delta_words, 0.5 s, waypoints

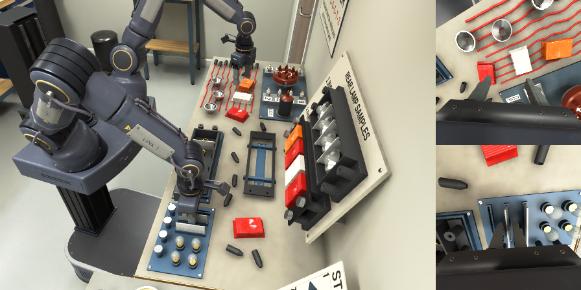R -55 734 511, 0 100 0, -15 0 -99, 16. L 111 640 1115, 0 100 0, 62 0 78, 68. Base. Camera 773, 1 67 74, 100 -2 0

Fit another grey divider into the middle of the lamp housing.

R down 1 tipaway 0 close 16 L right 0 B500500500
